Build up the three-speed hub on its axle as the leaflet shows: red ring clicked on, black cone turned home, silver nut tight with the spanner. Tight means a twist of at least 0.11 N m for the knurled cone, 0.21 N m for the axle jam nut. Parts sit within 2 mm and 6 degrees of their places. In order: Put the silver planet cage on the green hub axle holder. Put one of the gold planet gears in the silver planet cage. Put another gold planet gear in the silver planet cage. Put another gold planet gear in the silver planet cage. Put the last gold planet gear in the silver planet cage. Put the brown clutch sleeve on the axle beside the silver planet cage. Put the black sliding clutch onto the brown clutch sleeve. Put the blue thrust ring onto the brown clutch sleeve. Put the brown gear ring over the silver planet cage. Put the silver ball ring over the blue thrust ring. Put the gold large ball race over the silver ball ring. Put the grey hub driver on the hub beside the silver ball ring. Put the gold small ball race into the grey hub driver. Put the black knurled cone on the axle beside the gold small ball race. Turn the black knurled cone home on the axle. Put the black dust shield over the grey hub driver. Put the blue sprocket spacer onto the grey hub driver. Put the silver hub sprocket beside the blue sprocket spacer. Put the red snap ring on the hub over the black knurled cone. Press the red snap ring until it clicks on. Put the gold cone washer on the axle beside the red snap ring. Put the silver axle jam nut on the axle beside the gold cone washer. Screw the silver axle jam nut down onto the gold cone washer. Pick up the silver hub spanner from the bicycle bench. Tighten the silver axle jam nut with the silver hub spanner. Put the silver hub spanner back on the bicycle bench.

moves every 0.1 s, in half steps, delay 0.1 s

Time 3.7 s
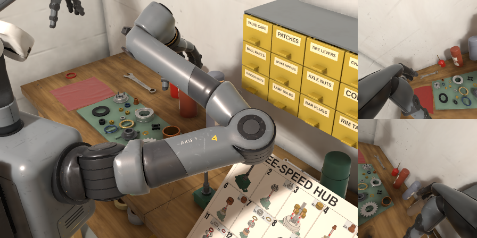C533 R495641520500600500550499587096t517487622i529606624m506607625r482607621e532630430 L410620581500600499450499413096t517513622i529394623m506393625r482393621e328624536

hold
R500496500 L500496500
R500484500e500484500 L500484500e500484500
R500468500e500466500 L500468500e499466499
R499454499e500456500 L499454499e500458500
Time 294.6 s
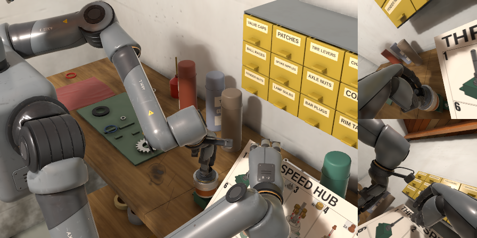C533 R541661450516556581509417556013t517532624i525561624m506561624r486561621e452684386 L511686478500600500476500403023t517473623i525434624m506433625r487460567e448601515

Lt501491498i500504499m500505498
Lt500497499i500501500m500503499r500500497
L500500500500506500500r500500497
L500500500500546500500t500497500r500500497
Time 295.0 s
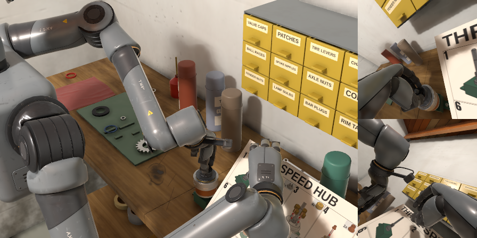C533 R541661450516556581509417556013t517532624i525561624m506561624r486561621e452684386 L510686478500600500476500403018t517469623i525436624m506434624r487460564e448601515

L500500500500588500500i500501500r500500497
L499498501500606500500t500496500m500504499r500500497e472458574
L496500501500608500500t500495499i500502500
L496500501500608500500t500494498m500505498r500499498e461474579
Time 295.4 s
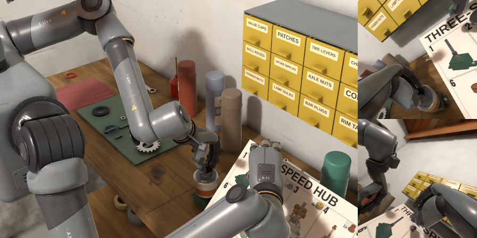C533 R541661450516556581509417555013t517532624i525561624m506561624r486561621e452684386 L511686478500600501429501430017t517469623i525437624m506434625r487460560e445595525

L499500501499610501500t500493497i500502499e461482571
L499500501499610501500t500493498r500499499
L497500503500610500500r500499499e469484543
L497502503500600500500
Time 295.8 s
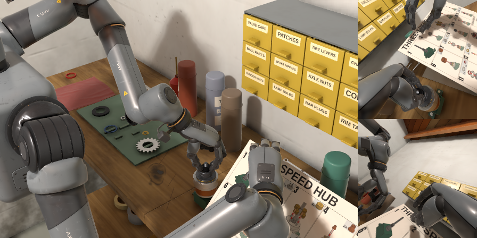C533 R541661450516556581509417555013t517532624i525561624m506561624r486561621e452684386 L510686478500600501400500505017t518469623i525437624m506434625r487459558e437590541

L499502501499592501500r500499499
L501500499497588500500
L504498499499588499500e524462408
L503498497500590500500e528512446
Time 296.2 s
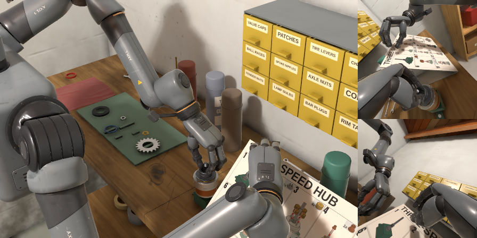C533 R541661451516556581509417556013t517532624i525561624m506561624r486561621e452684386 L510686479501600500428501570017t518468623i525436624m506433624r487458557e436580533

L501498501501598501500i500501500e531552483
L501500504500596503500t500494498m500503499e533578501
L503502506500562503500t500498499m500501499
Lt500501500i500500499m500501500
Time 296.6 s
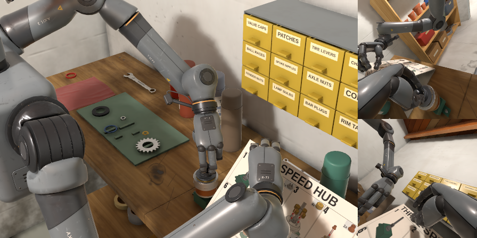C533 R541661450516556581509417556013t517532624i525561624m506561624r486561621e452684386 L510686479501600499492501600017t518469623i525438624m506434624r486458557e442589527

L500500500i500501500
Lm500501500
hold
hold
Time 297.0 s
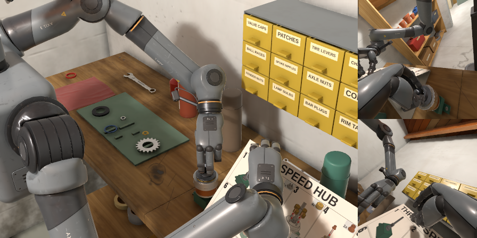C533 R540661450516556581509417555013t517532624i525561624m506561624r486561621e452684386 L510686479500600499501501600018t518470623i525437624m506434625r486458557e443591526

L503502500501454499500i500501499e480484537
L501500499501408499500m500502499
L496500499499392499500
L497500497499390499500m500501500
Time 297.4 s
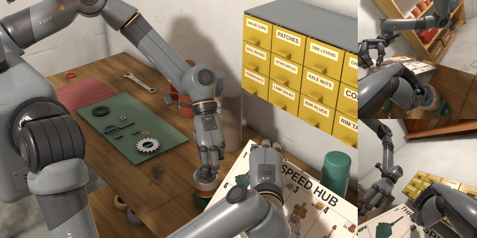C533 R541662450516556581509417555013t517532624i525561624m506561624r486561621e452685386 L511686479500600500468500595018t518470623i525437623m506435624r486458557e440587532

L500500497500390500500
L500500497500390500500t501499500
L500500497500388500500
L499500499500390500500i500501500
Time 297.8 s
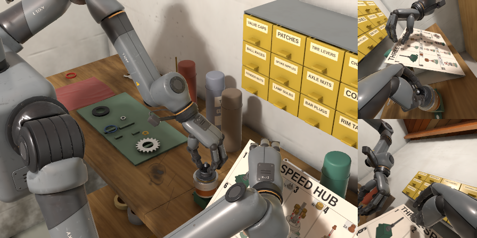C533 R541661450516556581509417555013t517532624i525561624m506561624r486561621e452685386 L510686478500600500408500540018t518471623i525437623m506435624r486458557e436580533

L501500499501390499500t501498500
L501500499501388499500t500497500e530518436
L501500499501390499500e534544455
L501502499501390501500e538570467
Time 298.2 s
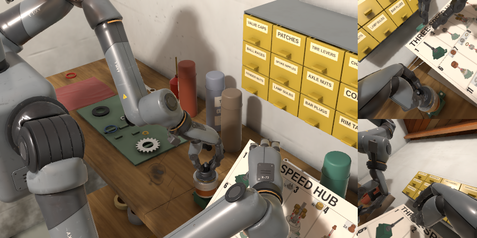C533 R540661450516556581509417556013t517532624i525561624m506561624r486561621e452685386 L511686478501600499409500459018t518471624i525438623m506435624r486458557e440580521

L500502500501388501500e538592473
L497502500501396501500m500502499e532600476
L497502500501436501500t501497499
L499502499m500503499e506528494
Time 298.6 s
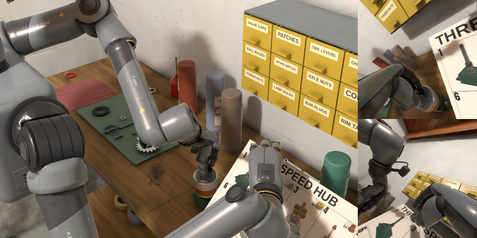C533 R541662450516556581509417556013t517532624i525561624m506561624r486561621e452684386 L511686478501600500467500406018t518470624i525438623m506434625r486458557e447597516

hold
Lt499499500i500495502m500501500r500502510
Lt499497499i500497501m500502499
Lt499493498i500500501m500504498r500501506
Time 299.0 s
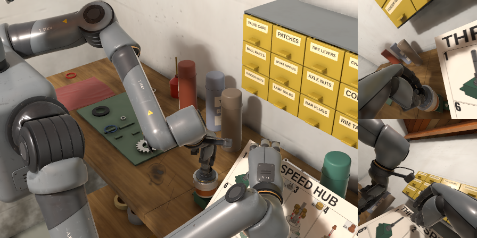C533 R541661450516556581509417556013t517532624i525561624m506561624r486561621e452684386 L511686478500600500476500403018t518470623i525437624m506434625r487458558e448601515

Li500502499r500500497
L499500501500506500500t500497499i500501499m500503499r500500497
L499500501500544500500i500499500r500500497
L499500501500588500500r500499498e480462559
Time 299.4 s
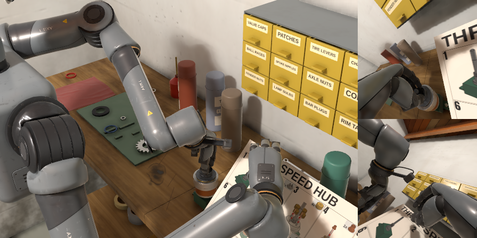C533 R541662450516556581509417555013t517532624i525561624m506561624r486561621e452684386 L511686478500600500474500403017t517468623i525436624m506433624r487460562e448601515

L499500501500608500500t500496499
L497500503500610500500i500501500m500504499r500499498e466464576
L496500501500610500500t499494499r500499498
L497500503500610500500t499493498i500502499r500499498e461482574
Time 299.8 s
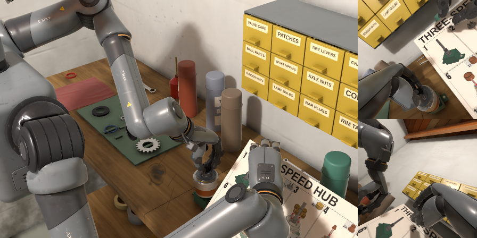C533 R541661450516556581509417555013t517532624i525561624m506561624r486561621e452684386 L511686478500600501416501445018t519469623i525435624m506433625r487459560e443593529

L499500504499610501500t499492498i500502499m500505498r500499498
L499500504500608500500t499491497i500502499r500499498e469484543
L499502504500602500500
L500502503499592501500
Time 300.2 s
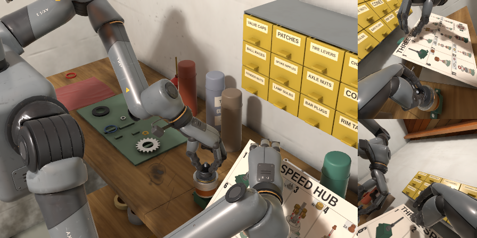C533 R541661450516556581509417556013t517532624i525561624m506561624r486561621e452684386 L510686478500600501403500525017t518468623i525437624m506433625r486457558e436589542

L503500500499588501500r500500499
L504498501499588499500e524460402
L506498503500590497500e527510442
L506498503500598500500t500491498e531552480
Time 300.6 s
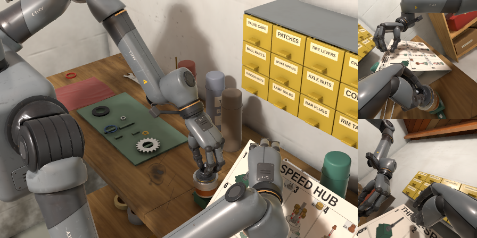C533 R540661450516556581509417555013t517532624i525561624m506561624r486561621e452684386 L510686478501600500441501581017t518469623i525437623m506433625r486457557e437578527

L504498504501596501500t500493499i500501500m500504499e534576500
L503500506501562501500t500497499i500499500m500501500
L501502501501522501500t499501500m500501500
Lt499501500m500501500
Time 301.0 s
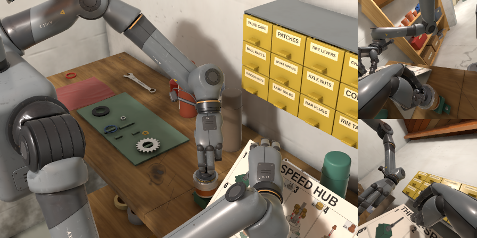C533 R541662451516556581509417556013t517532624i525561624m506561624r486561621e452685386 L510686479501600499499501600016t518468623i525437623m506433625r486457556e443590525

hold
L501500501
hold
L501500499500492500500m500501499e497500511
